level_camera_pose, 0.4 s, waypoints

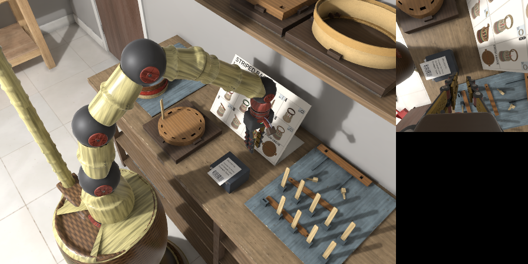R 178 1027 793, -1 100 0, 91 1 42, 22. Base. Camera 1223, -2 77 64, 100 3 0
R544757448499600500591501542022 B500500500

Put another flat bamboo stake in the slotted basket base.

R574759427501600500578500563022
